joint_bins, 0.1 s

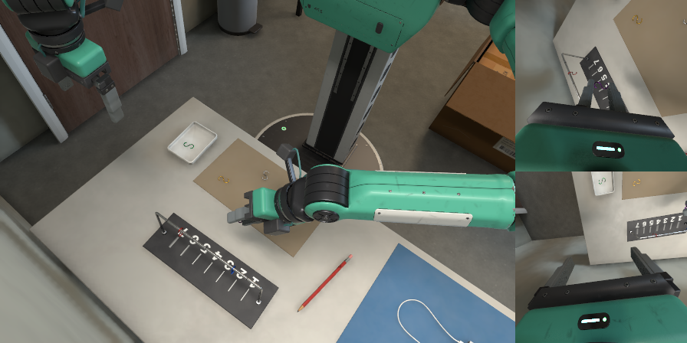R joints 99 41 -89 88 -83 97 -133, 649 -243 306, 0 0 -100, 0 100 0, 110. L joints 82 40 -100 103 -98 36 -76, 616 46 125, 26 -61 -75, -55 54 -63, 27. Torso joints 639. Camera 873 218 798, -46 -26 -85, -56 83 5

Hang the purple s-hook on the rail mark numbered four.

128 128 128 128 128 128 128 255 122 128 135 120 140 119 108 60 128
